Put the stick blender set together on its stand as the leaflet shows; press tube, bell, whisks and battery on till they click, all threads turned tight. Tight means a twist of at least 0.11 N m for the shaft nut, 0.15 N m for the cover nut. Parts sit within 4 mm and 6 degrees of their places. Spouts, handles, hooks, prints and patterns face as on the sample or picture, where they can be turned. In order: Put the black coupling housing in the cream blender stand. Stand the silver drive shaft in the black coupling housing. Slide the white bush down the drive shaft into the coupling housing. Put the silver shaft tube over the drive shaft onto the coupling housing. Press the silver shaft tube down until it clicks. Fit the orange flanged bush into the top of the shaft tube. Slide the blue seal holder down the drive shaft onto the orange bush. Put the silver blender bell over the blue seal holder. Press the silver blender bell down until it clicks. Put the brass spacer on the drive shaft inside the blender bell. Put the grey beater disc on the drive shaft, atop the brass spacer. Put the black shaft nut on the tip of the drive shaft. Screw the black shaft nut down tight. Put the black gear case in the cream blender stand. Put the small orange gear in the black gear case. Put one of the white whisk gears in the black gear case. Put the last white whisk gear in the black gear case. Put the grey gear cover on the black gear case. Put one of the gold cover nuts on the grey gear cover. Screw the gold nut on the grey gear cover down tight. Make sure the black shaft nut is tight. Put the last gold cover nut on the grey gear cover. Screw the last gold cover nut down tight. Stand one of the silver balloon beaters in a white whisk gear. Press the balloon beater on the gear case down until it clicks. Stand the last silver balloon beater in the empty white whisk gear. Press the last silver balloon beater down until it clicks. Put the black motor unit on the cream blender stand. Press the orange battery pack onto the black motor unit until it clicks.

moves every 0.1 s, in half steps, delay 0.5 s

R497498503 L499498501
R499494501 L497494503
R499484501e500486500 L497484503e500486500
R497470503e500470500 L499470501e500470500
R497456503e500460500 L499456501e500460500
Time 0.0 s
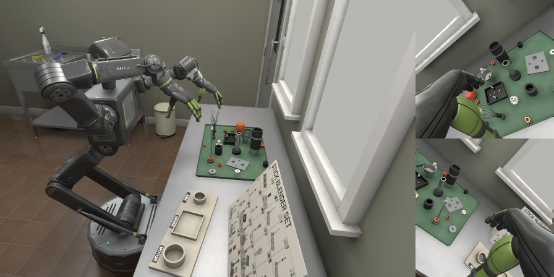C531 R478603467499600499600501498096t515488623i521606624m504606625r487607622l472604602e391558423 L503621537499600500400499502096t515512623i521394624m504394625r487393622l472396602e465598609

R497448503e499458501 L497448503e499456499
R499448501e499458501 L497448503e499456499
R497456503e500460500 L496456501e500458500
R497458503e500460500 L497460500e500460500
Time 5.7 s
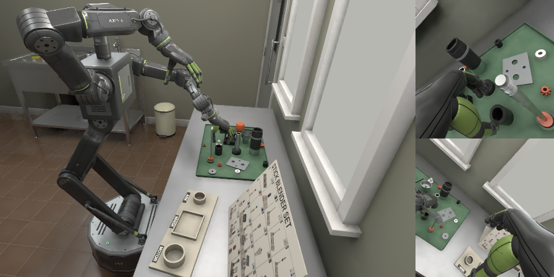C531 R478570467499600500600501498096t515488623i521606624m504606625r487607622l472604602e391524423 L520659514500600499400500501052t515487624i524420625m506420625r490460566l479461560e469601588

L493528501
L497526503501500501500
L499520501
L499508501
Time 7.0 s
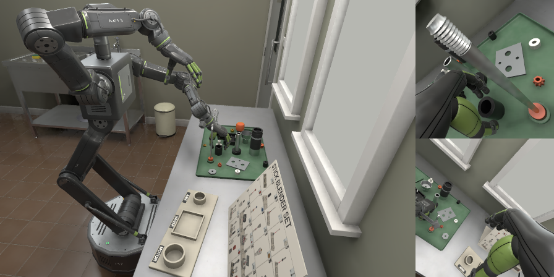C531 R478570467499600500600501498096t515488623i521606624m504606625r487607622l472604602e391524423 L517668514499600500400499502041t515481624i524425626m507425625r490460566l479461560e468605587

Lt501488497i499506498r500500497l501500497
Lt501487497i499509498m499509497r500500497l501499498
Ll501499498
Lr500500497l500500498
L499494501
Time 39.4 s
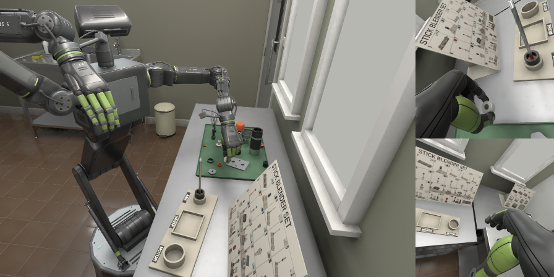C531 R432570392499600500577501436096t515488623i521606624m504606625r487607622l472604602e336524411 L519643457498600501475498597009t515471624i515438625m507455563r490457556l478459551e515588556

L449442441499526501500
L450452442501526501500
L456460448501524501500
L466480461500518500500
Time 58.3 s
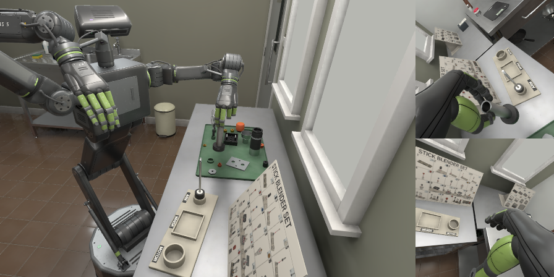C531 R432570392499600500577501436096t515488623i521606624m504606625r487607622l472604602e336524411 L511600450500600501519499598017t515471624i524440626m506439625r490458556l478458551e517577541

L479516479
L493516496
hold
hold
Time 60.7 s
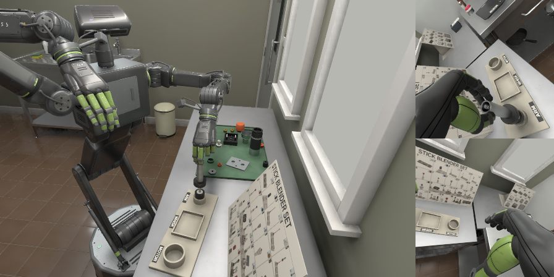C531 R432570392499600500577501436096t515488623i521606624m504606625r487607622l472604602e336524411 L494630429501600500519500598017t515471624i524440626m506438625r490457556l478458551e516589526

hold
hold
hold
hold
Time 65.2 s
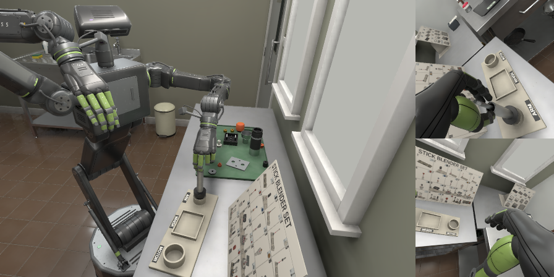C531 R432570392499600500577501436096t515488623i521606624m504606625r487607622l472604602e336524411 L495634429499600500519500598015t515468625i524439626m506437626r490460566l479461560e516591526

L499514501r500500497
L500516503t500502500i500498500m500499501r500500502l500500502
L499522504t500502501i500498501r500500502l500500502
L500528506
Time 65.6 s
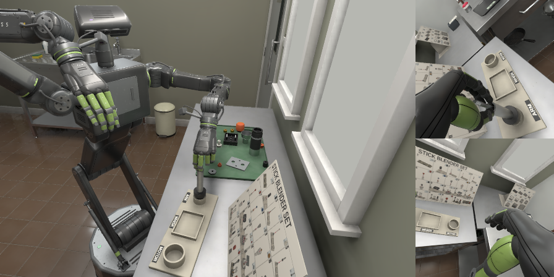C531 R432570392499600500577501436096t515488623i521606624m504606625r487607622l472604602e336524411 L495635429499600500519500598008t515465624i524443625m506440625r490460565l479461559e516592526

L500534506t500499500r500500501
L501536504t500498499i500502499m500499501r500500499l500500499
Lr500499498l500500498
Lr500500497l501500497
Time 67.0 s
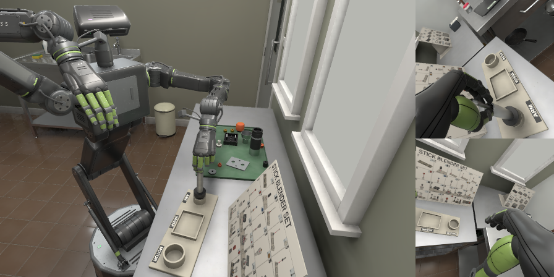C531 R431569392499600500577500436096t515488623i521606624m504606625r487607622l472604602e336524411 L494636429500600498519502598007t515464623i524442625m506442623r490459561l479460555e516592526

L503522506
L501504504
L500486506
L500464506t500500501i500499500m500498501r500500501l500500501
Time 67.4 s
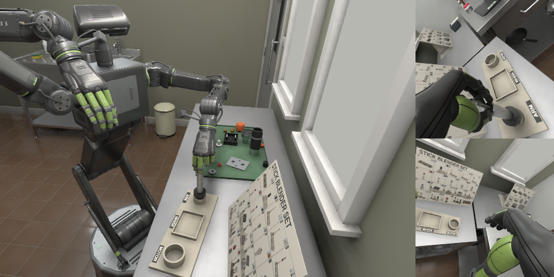C531 R431569393499600500577500436096t515488623i521606624m504606625r487607622l472604602e337524411 L494636429500600498519502598007t515464623i524442625m506442623r490459561l479460555e516592526

L499444504t500504501i500497501m500498501r500501503l500500502
L496434504t500506501i500496501m500497501r500502504
L500434503t500508501i500493501m500494501l500500502
L517444506500496500500t500512500i500489500m500489500r500500502l500500502e503470506
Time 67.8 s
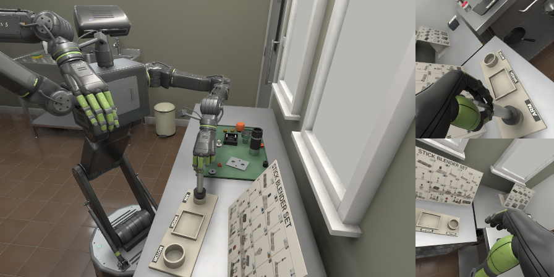C531 R432570391499600500577501436096t515488623i521606624m504606625r487607622l472604602e336524411 L495635429499600501519499598006t515463623i524442625m506441624r490459561l479460555e516591526

L540456514500490500500e503476517
L565470531497484500500r500499501e504488538
L582478548497482500500l500501501e504496552
L588482559497480500500i500499500e503500559
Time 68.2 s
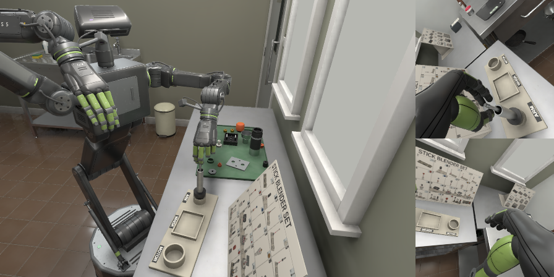C531 R432570392499600500577501436096t515488623i521606624m504606625r487607622l472604602e336524411 L495623429499600500519500598016t515468624i524438626m506437625r491461564l479460557e517586526

L586484563497480500500e500498559
L582486565497482500500e499498555
L579486568499484499500e495498559
L577488570500484500500
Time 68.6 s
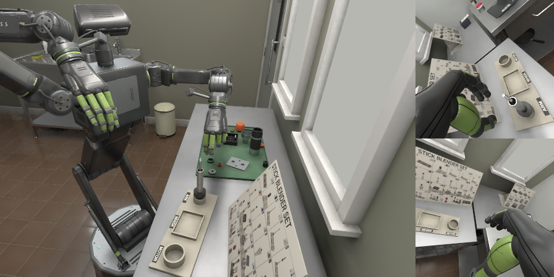C531 R432570391499600500577501436096t515488623i521606624m504606625r487607622l472604602e336524411 L508616435499600499509501600034t515478624i524429625m506428625r491460566l478460559e517583533

L572490575500484500500
L570490578497484500500
L568492582497484500500
L564496583499486499500
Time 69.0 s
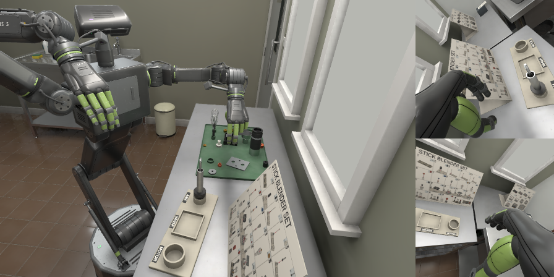C531 R432569392499600500577501436096t515488623i521606624m504606625r487607622l472604602e336524411 L527613448500600497494503600035t515478624i524428626m506428625r491460566l478461559e517582547

L560498585499486499500
L557502590499486499500e482500555
L553502589499486499500e480498548
L550508589499486499500e479502547
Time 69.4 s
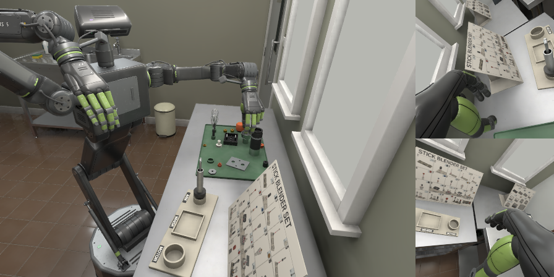C531 R432570392499600500577501436096t515488623i521606624m504606625r487607622l472604602e336524411 L543611465500600496482504598035t515478624i524428626m506428625r491460566l478461559e514583559

L547514592499486499500e478502545
L544520592499488499500
L540526590499488499500
L537538588499486499500
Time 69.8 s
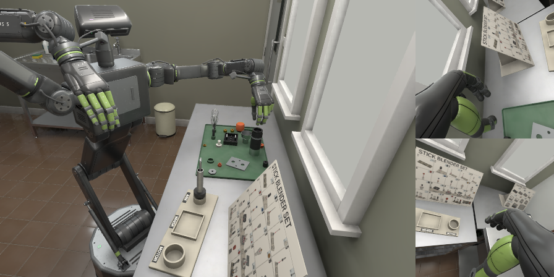C531 R432569392499600500577501436096t515488623i521606624m504606625r487607622l472604602e336524411 L556611484501600494472506596035t515478624i524428626m506428625r491460566l478461559e510583571

L534546585499486499500
L530558578500486500500
L524566569499486499500
L520578559499486499500
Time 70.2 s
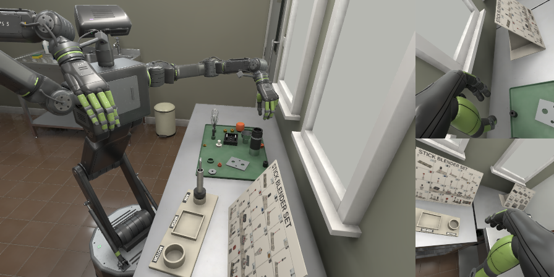C531 R432570392499600500577501436096t515488623i521606624m504606625r487607622l472604602e336524411 L566616504502600493463507593035t515478624i524428626m506428625r491460566l478461559e505584581

L516586549499486499500
L510594538499486499500
L507596530499486499500
L504594518499486499500
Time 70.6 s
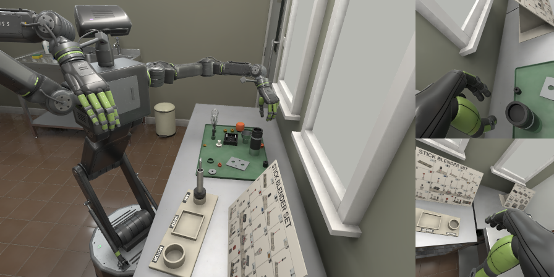C531 R432570392499600500577501436096t515488623i521606624m504606625r487607622l472604602e336524411 L574629521503600492453509588035t515478624i524428626m506428625r491460566l478461559e500586587

L503584508499486499500
L499564504499490499500
L497542503500494497500
L497518500
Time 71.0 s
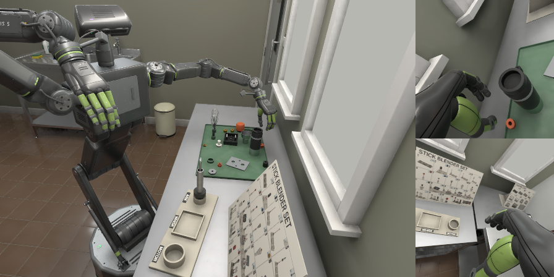C531 R432570392499600500577501436096t515488623i521606624m504606625r487607622l472604602e336524411 L577650530504600491444510582035t515478624i524428626m506428625r491460566l478461559e498589589

L499504499500498500500
hold
hold
hold
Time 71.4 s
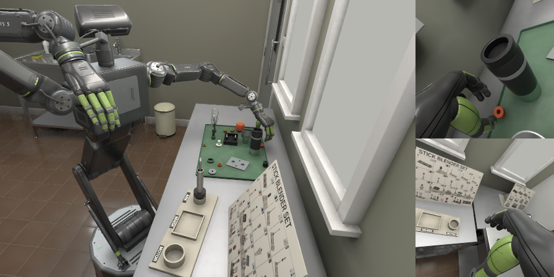C531 R432570392499600500577501436096t515488623i521606624m504606625r487607622l472604602e336524411 L578665532506599490438511577035t515478624i524428626m506428625r491460566l478461559e499592588

hold
L496494499
hold
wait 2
L497510497
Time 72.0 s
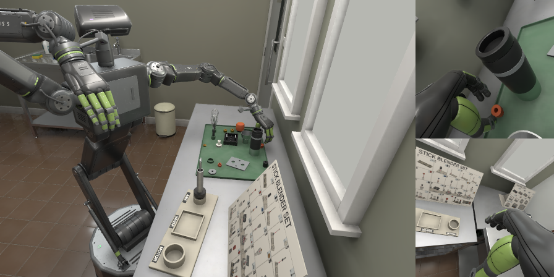C531 R432570392499600500577501436096t515488623i521606624m504606625r487607622l472604602e336524411 L578666532506599490437511577035t515478624i524428626m506428625r491460566l478461559e499593587

L496522496501502499500
L496526496e506504491
L496524499
L497518500
L497514500
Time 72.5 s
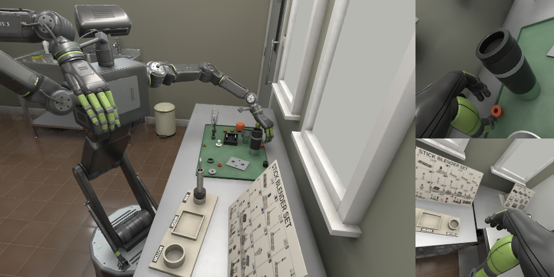C531 R432570392499600500577501436096t515488623i521606624m504606625r487607622l472604602e336524411 L578666532506599490437511577035t515478624i524428626m506428625r491460566l478461559e499593587

L499506499
hold
hold
Lt500495500i500506500m500506500
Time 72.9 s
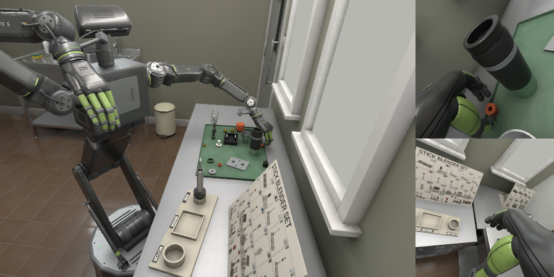C531 R432570392499600500577501436096t515488623i521606624m504606625r487607622l472604602e336524411 L577672531506599491438511577035t515478624i524428626m506428625r491460566l478461559e500595586

Lt500489500i500512500m500512500
Lt500489500i500512500m500512500
Lt500494501i500506500m501500500
Lt500500499i499502499m500503498
Lt501494498i499505498m500505497r500500499l501500499
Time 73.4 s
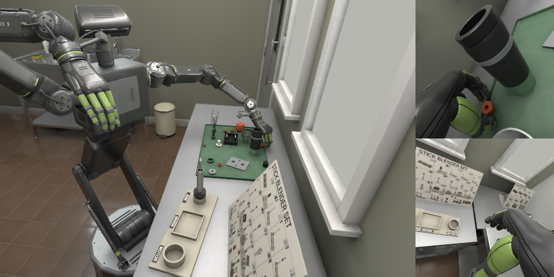C531 R432570392499600500577501436096t515488623i521606624m504606625r487607622l472604602e336524411 L577674531506599491438511577034t515478624i524429625m506428625r491460566l478461559e501595585

Lt502489496i498508497m500509497r500500497l501500497
Lt502487496
Lr500500497l501500497
Lt502489497r499500497l501500498
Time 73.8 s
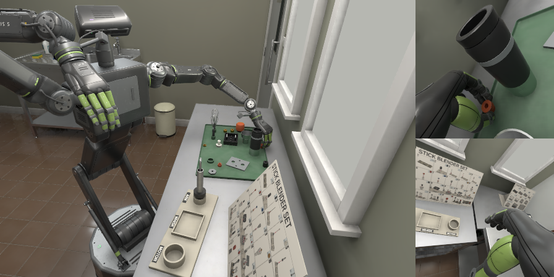C531 R432570392499600500577501436096t515488623i521606624m504606625r487607622l472604602e336524411 L578674531507599491438511577019t514470625i524437626m506435626r491460566l478461559e501595585

Lt502490497i499508497l500500498
Lr500500497l500500498
hold
L494494503r500499497l500499498
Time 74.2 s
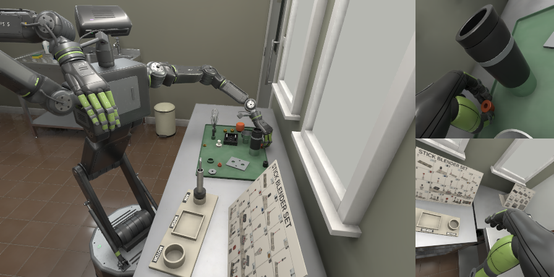C531 R433570392499600500577501436096t515488623i521606624m504606625r487607622l472604602e336524411 L578674531507599491438511577017t515469624i524438626m506435626r491460563l479461557e501595585

L494478503
L494458500
L497436497500498500500t501491498i499506499m500505498r500499498l500499499
L499420493t500493498i499505499m500503498
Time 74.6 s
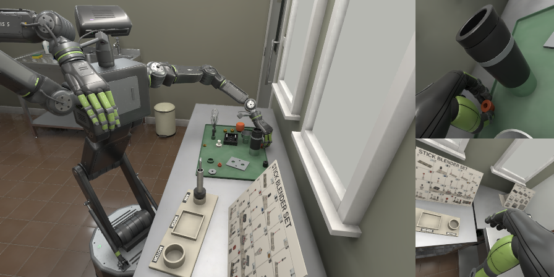C531 R432570392499600500577501436096t515488623i521606624m504606625r487607622l472604602e336524411 L578674531507599491438511577017t515468623i524438625m506435626r490460560l479461554e501595585

L497406489499498501500r500499499l500499499
L494398483r499499499l500499499
L489396477m500503499r499498499
L483396472
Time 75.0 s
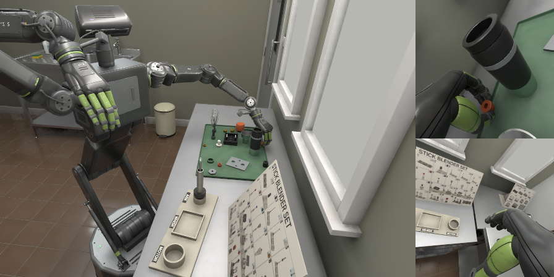C531 R432570392499600500577501436096t515488623i521606624m504606625r487607622l472604602e336524411 L577668531506599491438511577016t516469624i524438625m506437625r490459558l479460552e499592588

L476400465
L469408458
L462416451
L455422444500502500500
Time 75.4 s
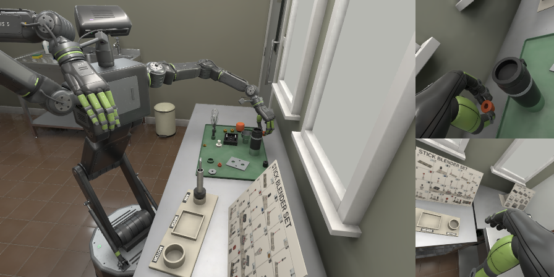C531 R432570392499600500577501436096t515488623i521606624m504606625r487607622l472604602e336524411 L577648528506599491437511577017t516470624i524438625m506437625r490458556l478458551e497587591

L447432437500504500500t500491497
L443442429500504500500t500489497i499506498m499504499
L439454425501504501500t500488497i499507498m499505499
Re500500500 L435462424501506501500e520492474
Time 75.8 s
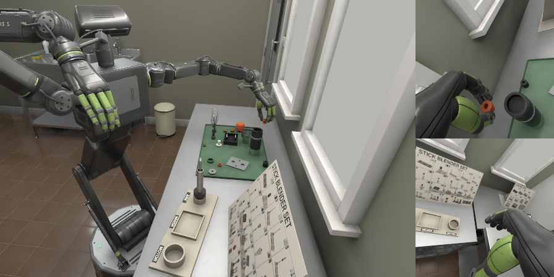C531 R432570392499600500577501436096t515488623i521606624m504606625r487607622l472604602e336524411 L572627520506599491437511577017t515470624i524438625m506437625r490457556l478458551e496585591

L433470422499506501500t501488497i499507498m500506498
L430476422499504501500i499507498m500507498
L430484422500504500500t501490497i499506498m500506498
L429488421500506500500t501488497i498507498
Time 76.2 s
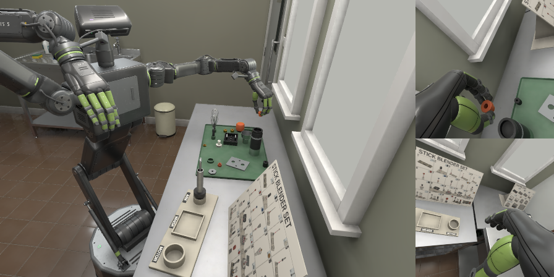C531 R432570392499600500577501436096t515488623i521606624m504606625r487607622l472604602e336524411 L560613506506599491438511578017t515469623i524439625m506437625r490457556l478458551e500584588

L429492421500506500500
L430496422500506500500t500492498i499505499m501504499e527492448
L430498422499506501500
L430502422499506501500
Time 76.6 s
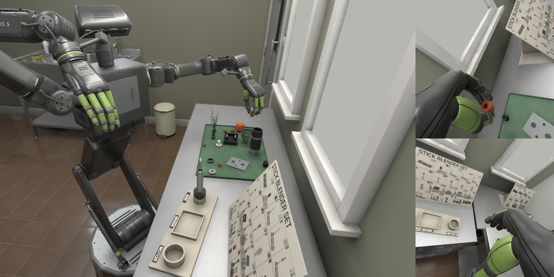C531 R432570392499600500577501436096t515488623i521606624m504606625r487607622l472604602e336524411 L546608490505600491441510580016t515469624i524439625m506437626r490457556l478458551e505583581

L429506421500506500500m500505498
L430508422500504500500
L430510422500504500500
L430512422500506500500e514496412
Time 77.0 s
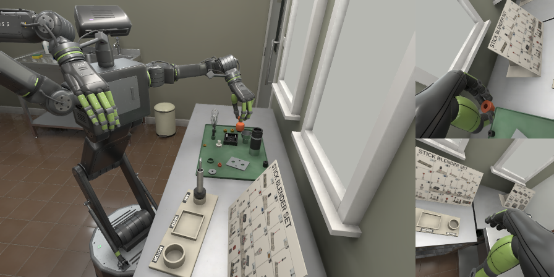C531 R432570392499600500577501436096t515488623i521606624m504606625r487607622l472604602e336524411 L531607472505600491445510583016t515469624i524439626m506437626r490457556l478458551e511582569

L432514424e508496409
L435518424499504499500e504502411
L438522429e498508414
L446524438499502501500e493506422
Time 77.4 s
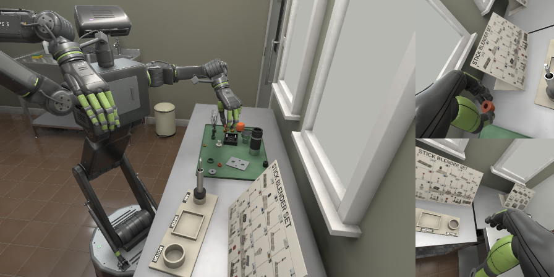C531 R432570392499600500577501436096t515488623i521606624m504606625r487607622l472604602e336524411 L516609455504600491448510585016t515469624i524439626m506437626r490457556l478458551e516582551

L462524456499502501500e493510445
L477518472
L489510489
Lt501491497
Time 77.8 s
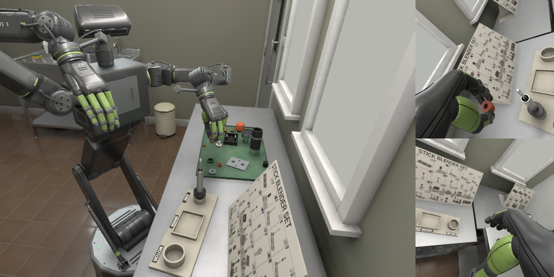C531 R432570392499600500577501436096t515488623i521606624m504606625r487607622l472604602e336524411 L501613438504600491451510586016t515469624i524439626m506437626r490457556l478458551e517582531

hold
hold
hold
hold
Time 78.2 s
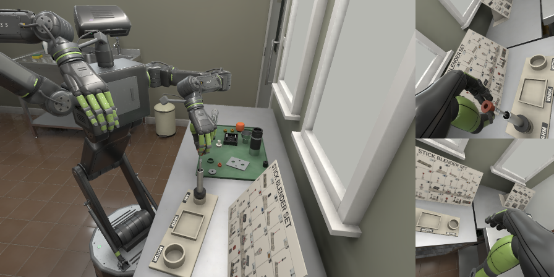C531 R432570391499600500577501436096t515488623i521606624m504606625r487607622l472604602e336524411 L494618429504600491451510587016t515469624i524439626m506437626r490457556l478458551e516584522

L500500506
hold
hold
L500498503
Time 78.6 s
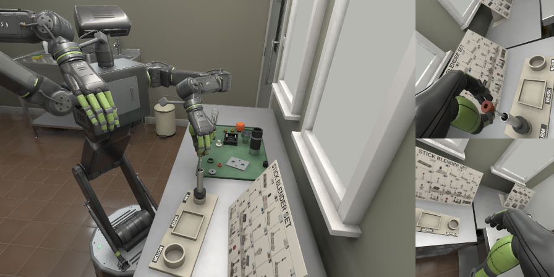C531 R432570392499600500577501436096t515488623i521606624m504606625r487607622l472604602e336524411 L494618429503599490451510587016t515469624i524439626m506437626r490457556l478458551e516584522

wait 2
L500504503
L501508501499500499500
L501510501
L500510503
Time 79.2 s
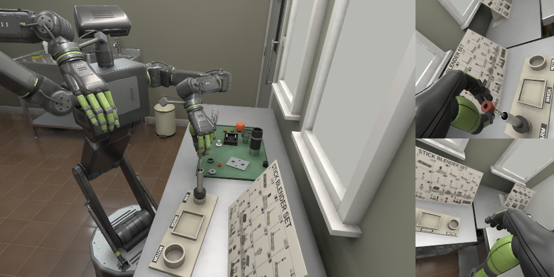C531 R432570392499600500577501436096t515488623i521606624m504606625r487607622l472604602e336524411 L494618429503599490451510587016t515469624i524439626m506437626r490457556l478458551e516584523

L497508503
L499506501
L499504501t502491498
L500500503
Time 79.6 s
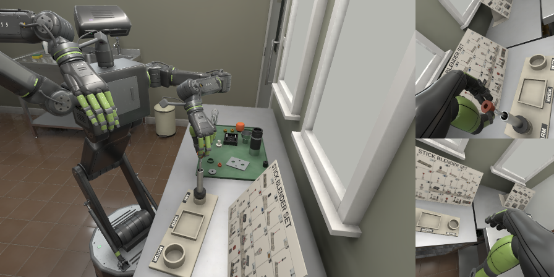C531 R432570392499600500577501436096t515488623i521606624m504606625r487607622l472604602e336524411 L495620429504599490451511587016t515469624i524439626m506437626r490457556l478458551e516585523

hold
hold
L500512503
L500528503
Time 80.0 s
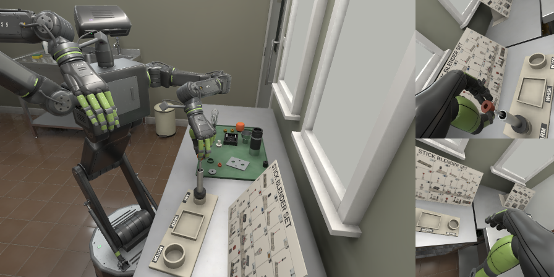C531 R432570392499600500577501436096t515488623i521606624m504606625r487607622l472604602e336524411 L494622429504599490451511587016t515469624i524439626m506437626r490457556l478458551e516586523

L497538503
L499538501
L500538503
L500534503
